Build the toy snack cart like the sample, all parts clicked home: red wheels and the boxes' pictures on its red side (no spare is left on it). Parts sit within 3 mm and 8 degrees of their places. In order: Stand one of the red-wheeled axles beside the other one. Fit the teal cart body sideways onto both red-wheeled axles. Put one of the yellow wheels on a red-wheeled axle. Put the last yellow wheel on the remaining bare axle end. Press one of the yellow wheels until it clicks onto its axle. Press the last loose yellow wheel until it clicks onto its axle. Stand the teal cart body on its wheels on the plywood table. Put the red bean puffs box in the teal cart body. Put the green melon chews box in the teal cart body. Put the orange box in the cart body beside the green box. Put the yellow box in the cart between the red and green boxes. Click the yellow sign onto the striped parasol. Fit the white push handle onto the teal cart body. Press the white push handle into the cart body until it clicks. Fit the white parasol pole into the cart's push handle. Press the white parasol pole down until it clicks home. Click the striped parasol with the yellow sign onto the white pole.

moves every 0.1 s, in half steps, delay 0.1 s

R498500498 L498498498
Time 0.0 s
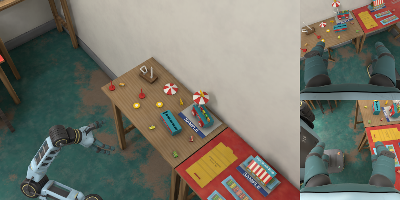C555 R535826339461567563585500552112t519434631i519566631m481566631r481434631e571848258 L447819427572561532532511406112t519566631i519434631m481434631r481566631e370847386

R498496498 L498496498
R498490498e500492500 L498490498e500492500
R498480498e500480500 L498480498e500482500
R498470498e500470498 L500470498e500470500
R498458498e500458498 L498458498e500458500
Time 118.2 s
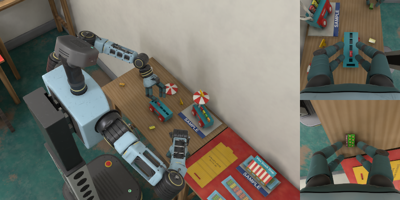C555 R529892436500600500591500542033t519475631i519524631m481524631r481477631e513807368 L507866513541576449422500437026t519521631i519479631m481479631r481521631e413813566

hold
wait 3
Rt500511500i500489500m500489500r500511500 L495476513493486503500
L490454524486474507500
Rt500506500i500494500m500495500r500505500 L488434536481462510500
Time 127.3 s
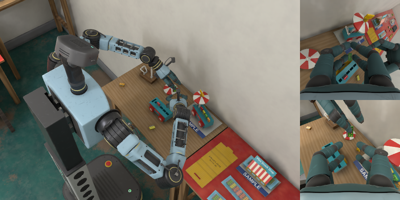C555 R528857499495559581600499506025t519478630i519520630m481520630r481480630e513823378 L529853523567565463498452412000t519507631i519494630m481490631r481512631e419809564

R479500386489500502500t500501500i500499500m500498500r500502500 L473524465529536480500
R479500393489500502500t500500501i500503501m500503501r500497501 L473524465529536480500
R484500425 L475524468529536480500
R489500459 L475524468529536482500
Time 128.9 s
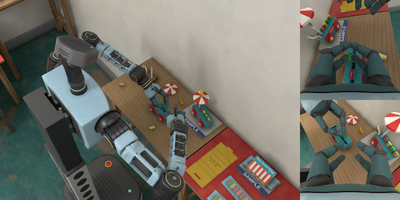C555 R525857478496564576600500506026t519479631i519521631m481521631r481479631e511800364 L514869501563561453427529438000t519507630i519494630m481490631r481512631e416814564

hold
hold
hold
hold
hold
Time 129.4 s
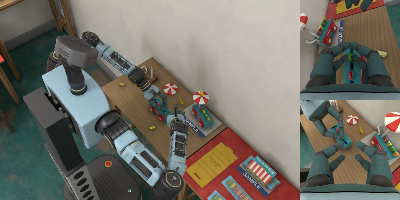C555 R525857478496564576600500506026t519479631i519521631m481521631r481479631e511800364 L513870500563561453426530440000t519507630i519494630m481490631r481512631e416814564

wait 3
L496506499
L496514501
L494518501
L496516501
L494510501
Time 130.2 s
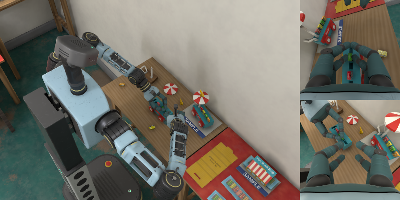C555 R525857478496564576600500506026t519479631i519521631m481521631r481479631e511800364 L513872500563561452426530440000t519507630i519494630m481490631r481512631e415815564

L492504500500500502500
L498502502498500516500
L505500503495498532500
L514502503493496541500e552466489
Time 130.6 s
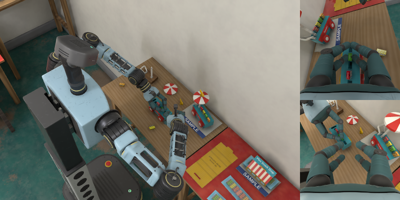C555 R524857478496564576600500506026t519479631i519521631m481521631r481479631e511800364 L513873501557567452423522439000t519507630i519494630m481490631r481512631e417813563

L516502504492496543500
L516504502493498539500
L512504501494498534500
L508502500495498521500
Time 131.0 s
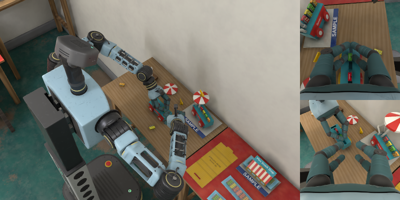C555 R525857478496564576600500506026t519479631i519521631m481521631r481479631e511800364 L515874501544575450422504438000t519507630i519494630m481490631r481512631e425810560

hold
hold
hold
hold
L498504502
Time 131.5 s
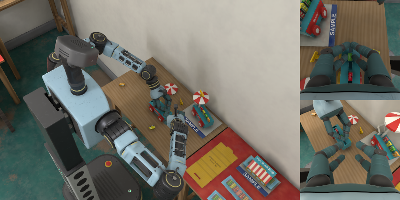C555 R525857478496564576600500506026t519479631i519521631m481521631r481479631e511800364 L516875501540576450422500437000t519507630i519494630m481490631r481512631e427810559

L498506502t500503500i500498500m500500499r500498499
Lt500511501i500489501m500492500r500506500
L498498502t500516501i500483501m500487500r500511500
L492474506i500484501m500488500r500512500
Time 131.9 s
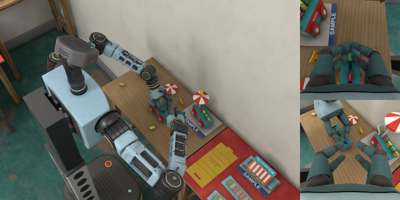C555 R525857478496564576600500506026t519479631i519521631m481521631r481479631e511800364 L516875501540576450422500437014t519516631i519486631m481484631r481516631e427811559

L486452515502502500500t500508500r500508500
L471446528508506502500
L455458543514512503500
L437480560521520505500e460462532
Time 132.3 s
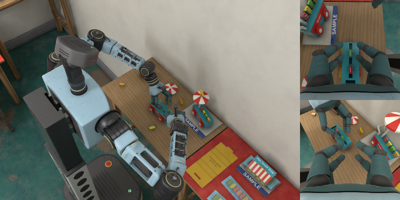C555 R525857478496564576600500506026t519479631i519521631m481521631r481479631e511800364 L513868505539578451420502439032t519524631i519476631m481476631r481524631e424806563

L422500573528526504500
L414514579534530506500
L410520582535532508500
L407524584537532508500
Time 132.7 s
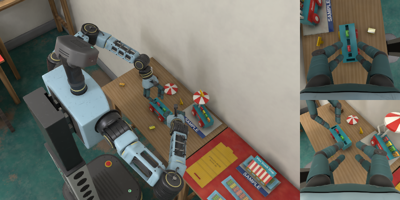C555 R525857478496564576600500506026t519479631i519521631m481521631r481479631e511800364 L500870517530587460412509453032t519524631i519476631m481476631r481524631e415801568

L407524584537534508500e448474521
L407524584535534510500e451476518
L409522584534536512500e451474516
L409524584531536515500e454482512
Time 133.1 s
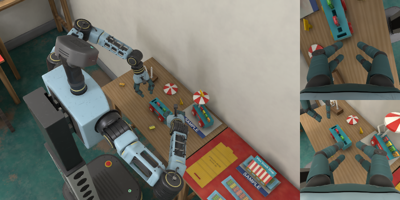C555 R525857478496564576600500506026t519479631i519521631m481521631r481479631e511800364 L484874533519595475404512474032t519524631i519476631m481476631r481524631e406797571

L409524584531536517500e455484510
L408524582531536517500e455486508
L409524584531536517500e457484507
L407524584529536517500
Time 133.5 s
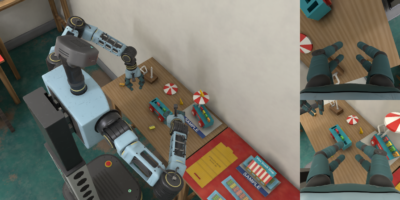C555 R525857478496564576600500506026t519479631i519521631m481521631r481479631e511800364 L471877545509599487401508493032t519524631i519476631m481476631r481524631e398795573

L413522579529542517500
L436516557522572511500
L462510532513604505500
L485504513505630503500e502494500
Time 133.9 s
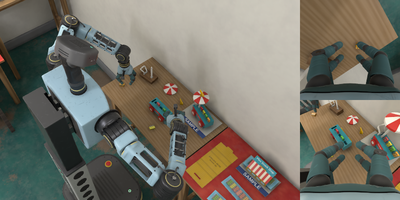C555 R524857478496564576600500506026t519479631i519521631m481521631r481479631e511800364 L460880556501600499404501528032t519524631i519476631m481476631r481524631e392794574

L495502503502642500500e510488500
L498500500502646500500
L498500500500646500500
L498498500500646500500
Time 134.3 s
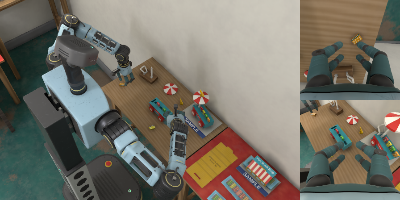C555 R525857478496564576600500506026t519479631i519521631m481521631r481479631e511800364 L460881556500600500453500588032t519524631i519476631m481476631r481524631e393792574

L498498500500638500500
L498500500500602500500
hold
hold
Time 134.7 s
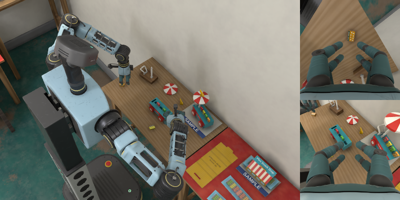C555 R525857478496564576600500506026t519479631i519521631m481521631r481479631e511800364 L460881556500600500514500599032t519524631i519476631m481476631r481524631e393792574

hold
hold
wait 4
L500516498e515502499
L500534498e521506499
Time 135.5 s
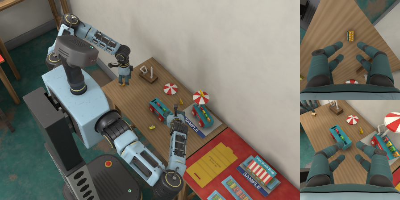C555 R525857478496564576600500506026t519479631i519521631m481521631r481479631e511800364 L460881556500600500516500599032t519524631i519476631m481476631r481524631e394792574

L500544498e519516498
L498544500e517516498
L498540500
L498536500
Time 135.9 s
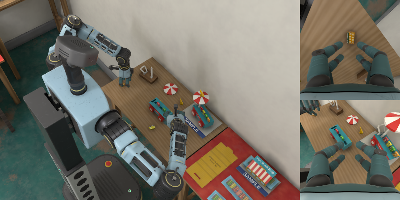C555 R525857478496564576600500506026t519479631i519521631m481521631r481479631e511800364 L460888556499600500516501599032t519524631i519476631m481476631r481524631e397794573

L498524500
hold
hold
hold
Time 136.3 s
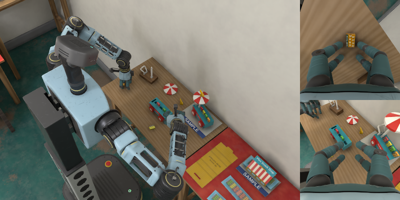C555 R525857478496564576600500506026t519479631i519521631m481521631r481479631e511800364 L460891556499600500516500599032t519524631i519476631m481476631r481524631e398796573

L498500500
hold
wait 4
R500486543495500515500e507576532 Lt500488500i500512500m500512500r500489500
R502474589489502528500e519632580 Lt500496499i500506498m500505499r500494499
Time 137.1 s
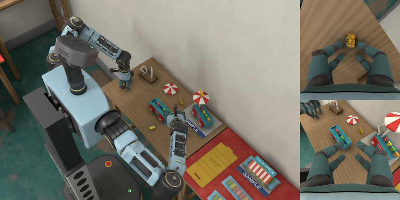C555 R525857479495565576600501506026t519479631i519521631m481521631r481479631e512802365 L460892556500600500516500599029t519522631i519477632m481477631r481523631e398796573

R502462626487502540500 Lt500492497i500514496m500513496r500487496
R501456642484504544500 Lt500488495i500520492m500519492r500480492
R498454645484502545500 Lt500486495i500520492m500519492r500480492
R496452645484502545500 Li500517493m500513495r500486495
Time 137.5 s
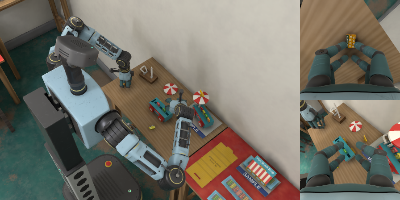C555 R526851500480567571597525503026t519479631i519521631m481521631r481479631e517824388 L460892556499600500516500599014t519516630i519486630m481494626r481506627e398796573

R496454643484502545500 Li500517493r500493497
R496456634484504542500 Lt500489496r500493497
R496468598489504530500
L498496498
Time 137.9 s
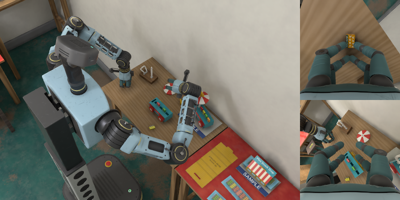C555 R525845522464567565588548499026t519479631i519521631m481521631r481479631e522826415 L460892556499600500516500599014t519515629i519485630m481494627r481506627e398796573

R498492518499502506500 L498474498
L499454496500494500500
L499456496500456500500
L500472500500412500500
